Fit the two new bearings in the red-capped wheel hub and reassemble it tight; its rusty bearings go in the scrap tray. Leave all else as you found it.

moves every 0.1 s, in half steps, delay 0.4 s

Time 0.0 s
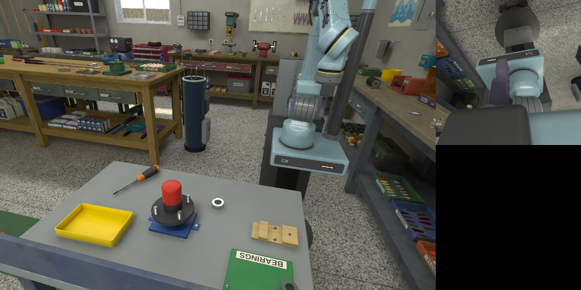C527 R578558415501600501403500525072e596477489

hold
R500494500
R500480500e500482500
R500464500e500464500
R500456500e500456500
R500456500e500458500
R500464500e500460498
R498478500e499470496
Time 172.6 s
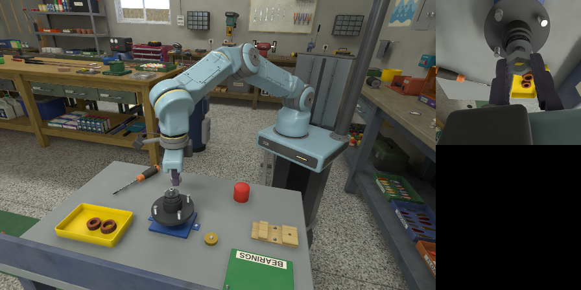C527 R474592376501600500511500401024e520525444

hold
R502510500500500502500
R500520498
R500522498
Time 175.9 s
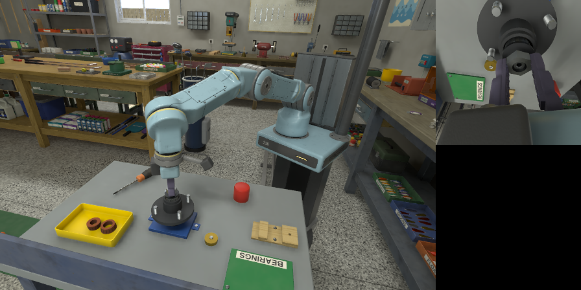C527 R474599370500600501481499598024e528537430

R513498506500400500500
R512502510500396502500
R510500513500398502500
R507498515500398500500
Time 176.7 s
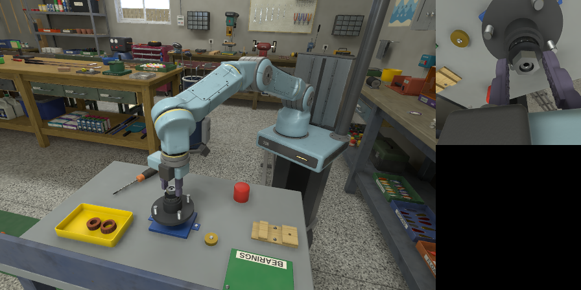C527 R477599371500600501411500545037e528531433

R492500513502398500500
R488500512502398500500
R485500509500400500500
R487500506500402500500
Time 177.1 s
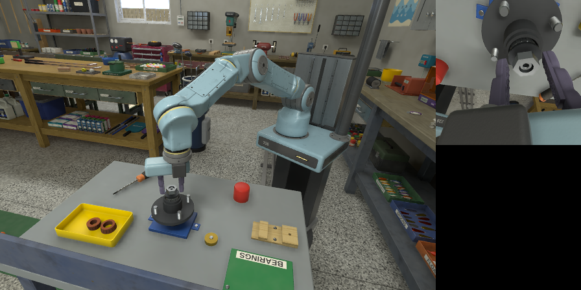C527 R478599374500600500405500468037e525527438

R488502500500402500500e474522514
R487502494500404500463e466538518
R487500496500438500500e476530512
R495500497500476500500e491514506
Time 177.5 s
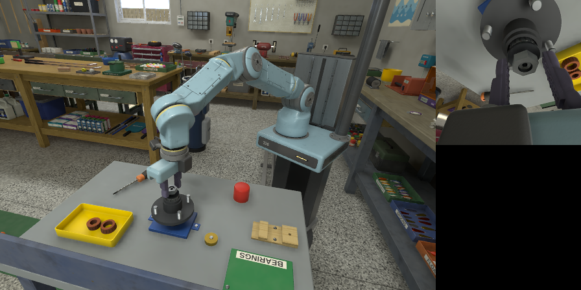C527 R475599377500600500455500411037e521527442

R500498498
hold
hold
R500498502500504500500
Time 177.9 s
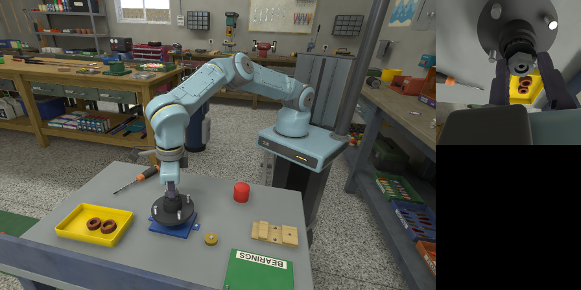C527 R472599377500600500517500402027e516533445

R504500501500536500500e514484489
R510500498500578500500e533472476
R512498496500598500500e531476477
R512498496500602500500e522484484
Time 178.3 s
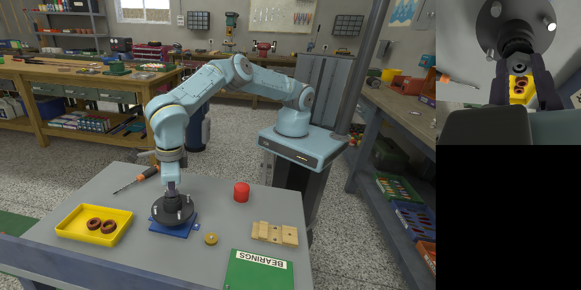C527 R472599376500600500520500402024e515534445

R509498494498602500500
R509498492498602500500
R507498491498602500500
R506498489498604500500
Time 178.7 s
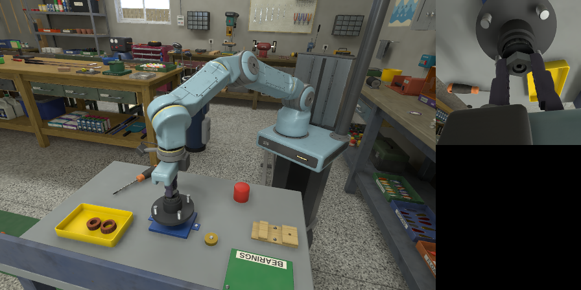C527 R474599376500600500473500404024e520530441

R504498489498602500500
R502498488498602500500
R500498488498604500500
R498498488498604500500
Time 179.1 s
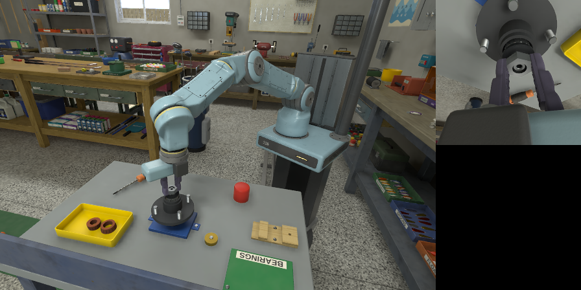C527 R476599374500600501413500451024e523529438

R496498490498604500500
R494498491496602501500
R493498493496604501500
R491498493498602500500
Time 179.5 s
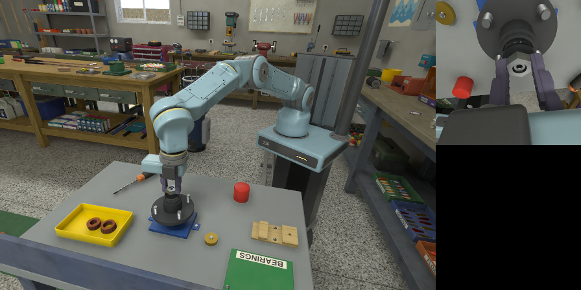C527 R476600372500600502404500527024e526531434

R495498497498572500500
R500498498498530500500
hold
hold
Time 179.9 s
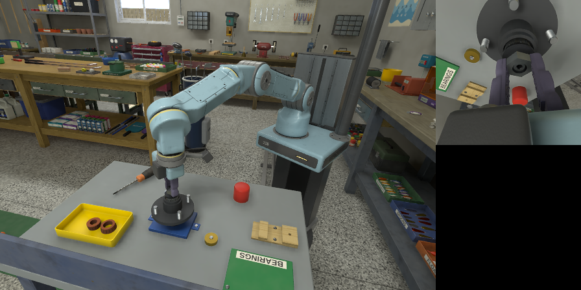C527 R474600370500600501451499587024e527535431

R503498493498498500513
R505498491500492500500
R509500494500456500500
R510502500500418500500
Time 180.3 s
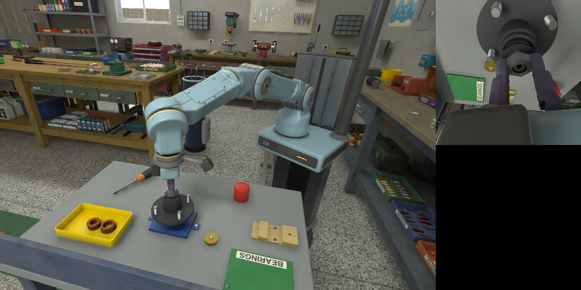C527 R474600370500600501482499598024e528537430

R512498508500400500500
R512500510500398500500
R510500513500396502500
R507500515500396502500
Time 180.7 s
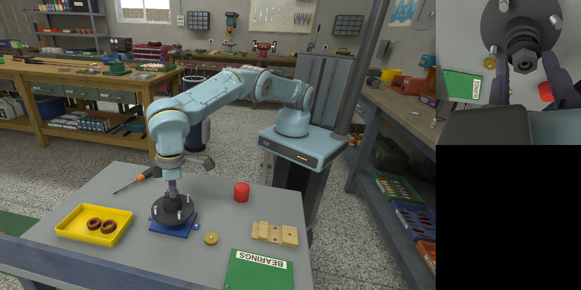C527 R475600369500600501468500595037e528537430

R503500516500398500500
R501500516502398500500
R497500517500398502500
R494500515500398502500
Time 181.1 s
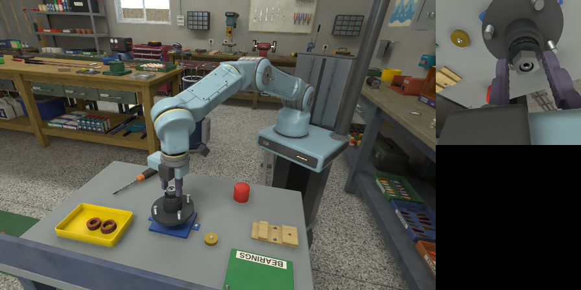C527 R477599371500600500411500545037e528531433

R490500514500398500500
R490500512502398500500
R487500510502398500500
R487500506500400500500e477514518
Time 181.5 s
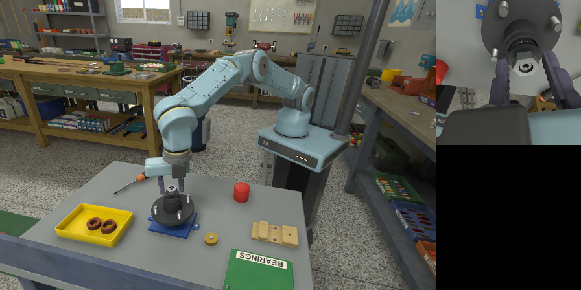C527 R478599374500600500405500469037e525527438

R486502500500402500500e469526521
R485500494500404500463e466538518
R489500494500436500500e477530510
R496500499500476500500e490512504
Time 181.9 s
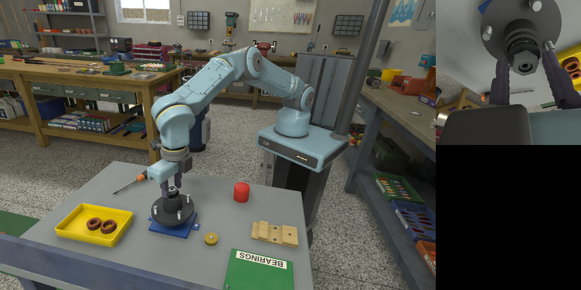C527 R475599377499600501454500411037e522527441

hold
R500500502
hold
R500500502500504500500
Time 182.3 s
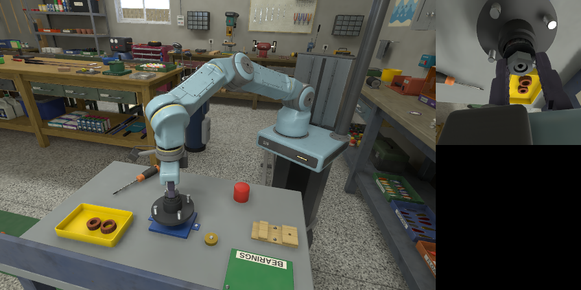C527 R472599376500600500518500402025e516533445

R504500501500536500500e514486489
R510500498500578500500e531474477
R512500496500598500500e533476476
R512500496500602500500
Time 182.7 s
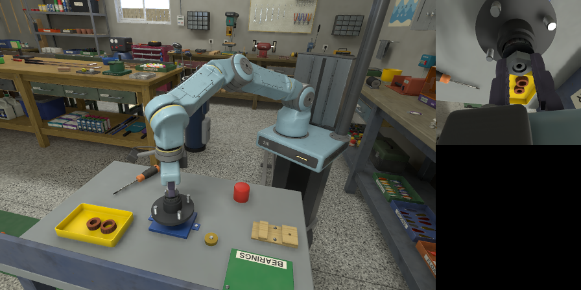C527 R472599376500600500520500402024e515534445

R509500494498600500500
R509500492498602500500
R509500490498604498500
R506500489498602498500
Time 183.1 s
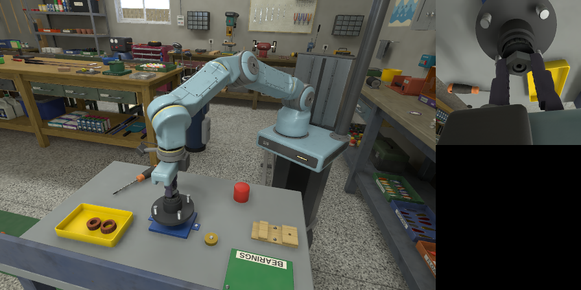C527 R474599376499600500472500404024e520530441

R504500487498602500500
R502500488498602500500
R500498488498602500500
R498498488498602500500
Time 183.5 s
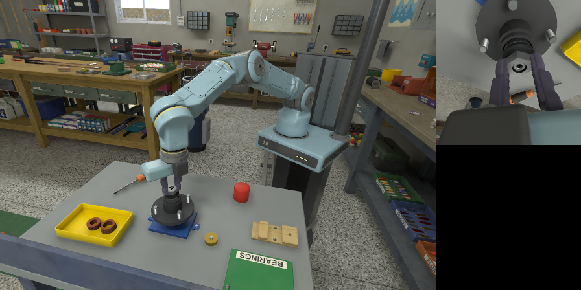C527 R476600375500600501413500451024e523529438

R496498488498604500500
R494498491498602500500
R492498491496602501500
R491498493496604501500
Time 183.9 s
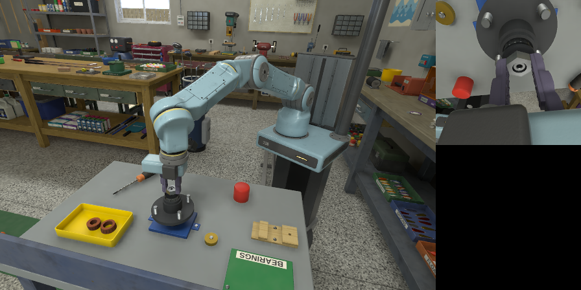C527 R476600372500600501404500526024e526531434

R493498495498572500500
R498498498498530500500
hold
hold
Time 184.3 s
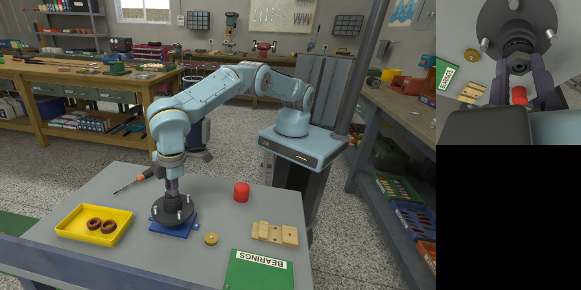C527 R475600370501600501451499587024e528535431

R501498494498500500513
R504498489498492500500
R509498490498454500500
R512502500500416500500
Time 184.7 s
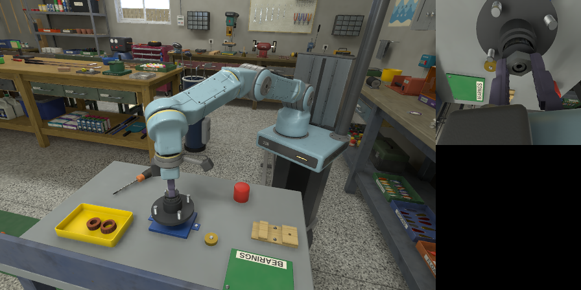C527 R474600370501600501482499598024e528537430

R512500508500400500500
R512500510500396502500
R511500514500398502500
R507500515500398500500
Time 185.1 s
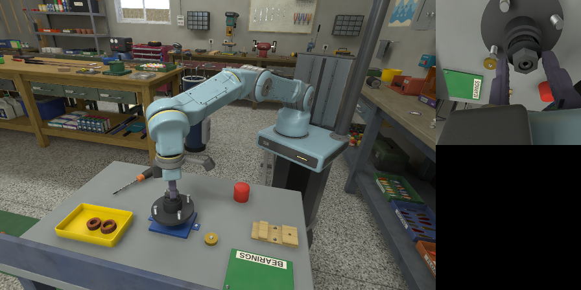C527 R475600368501600500467500595037e528538430

R503500516500396500500e484480527
R501500516500396502500e482482527
R497498517500396502500
R494500515502398500500
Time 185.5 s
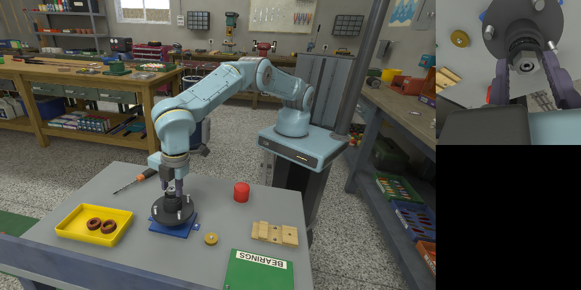C527 R477600371500600500411500545037e528531433

R490502514502400500500
R490500512500402500500
R487500510500400500500
R487502506500400500500e475514520
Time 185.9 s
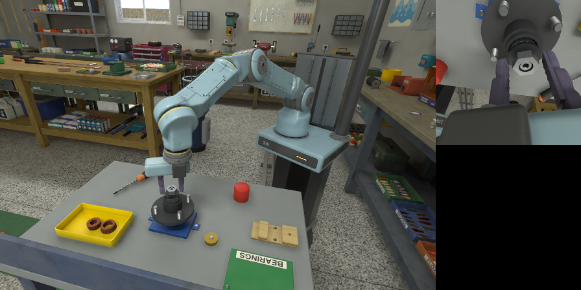C527 R478599374500600500405500468037e524527438

R486502500500402500500e465528524
R485498494500404502463e466538518
R489500494500432502500e477532510
R495500497500472500500
